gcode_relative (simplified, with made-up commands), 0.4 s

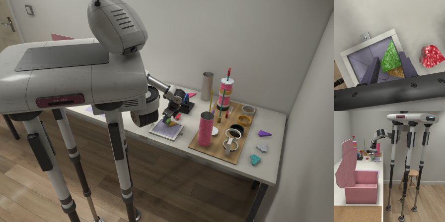R 405 292 49, -24 29 -93, 75 66 0, 43. Base. Camera 161 -834 1003, 17 77 -61, 98 -21 0

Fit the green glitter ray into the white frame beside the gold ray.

G91 G1 X0.4 Y0.1 Z-9.5 A0.0 B0.0 C0.0 S36.9
